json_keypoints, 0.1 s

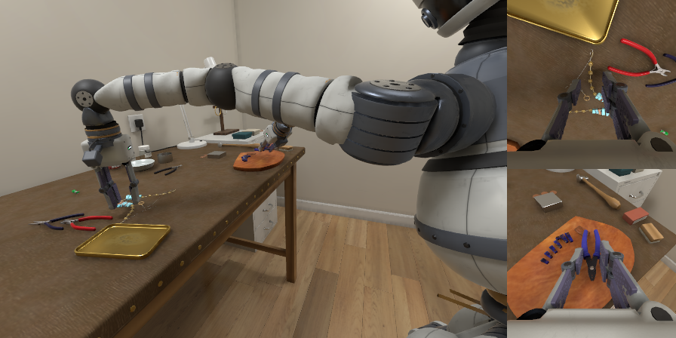R 628 166 63, 82 7 -57, 15 -98 9, 28. L 374 632 47, 10 -2 -100, 18 98 -1, 36. Camera -208 487 260, 91 -29 -30, -32 -95 -6
{"right": {"points": [529.9, 157.0, 130.9, 624.9, 189.4, 60.9, 632.1, 142.6, 65.2]}, "left": {"points": [362.1, 635.1, 166.1, 378.9, 659.8, 46.5, 368.6, 604.7, 46.9]}}

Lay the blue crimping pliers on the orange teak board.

{"right": {"points": [526.4, 158.8, 116.9, 623.6, 176.7, 48.2, 626.5, 157.0, 50.0]}, "left": {"points": [362.2, 635.1, 166.0, 378.9, 659.8, 46.5, 368.6, 604.8, 46.8]}}
